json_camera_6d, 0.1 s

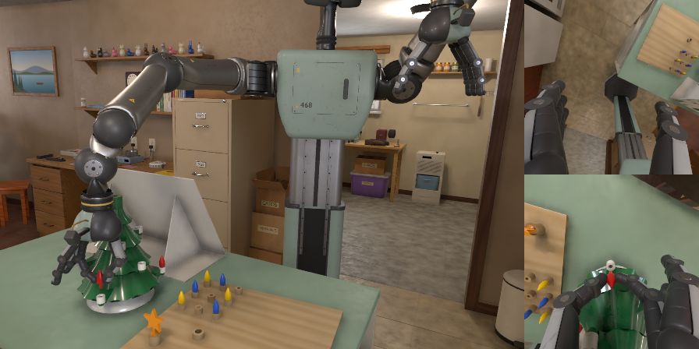R -336 210 761, -6 98 20, -100 -7 3, 9, tips 0 -15 145, 23 77 145, 0 12 147, -23 84 143. L 353 -177 743, -2 98 20, -100 -4 9, 126, tips 0 76 145, 23 -74 147, 0 -74 147, -23 -74 147. Base. Camera 471, 2 -98 -20
{"right": {"position": [-0.336, 0.210, 0.761], "rotation": [-0.040, 0.199, -0.979, -0.997, -0.070, 0.027], "gripper": 0.009, "thumb": [0.000, -0.015, 0.145], "index": [0.023, 0.077, 0.145], "middle": [0.000, 0.012, 0.147], "ring": [-0.023, 0.084, 0.143]}, "left": {"position": [0.353, -0.177, 0.743], "rotation": [-0.095, 0.202, -0.975, -0.995, -0.042, 0.088], "gripper": 0.126, "thumb": [0.000, 0.076, 0.145], "index": [0.023, -0.074, 0.147], "middle": [0.000, -0.074, 0.147], "ring": [-0.023, -0.074, 0.147]}, "base": [0.000, 0.000, 0.000]}

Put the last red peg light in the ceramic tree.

{"right": {"position": [-0.337, 0.217, 0.761], "rotation": [-0.032, 0.217, -0.976, -0.997, -0.073, 0.017], "gripper": 0.000, "thumb": [0.000, -0.006, 0.142], "index": [0.023, 0.077, 0.145], "middle": [0.000, -0.001, 0.141], "ring": [-0.023, 0.088, 0.140]}, "left": {"position": [0.353, -0.177, 0.743], "rotation": [-0.095, 0.201, -0.975, -0.995, -0.043, 0.088], "gripper": 0.126, "thumb": [0.000, 0.076, 0.145], "index": [0.023, -0.074, 0.147], "middle": [0.000, -0.074, 0.147], "ring": [-0.023, -0.074, 0.147]}, "base": [0.000, 0.000, 0.000]}
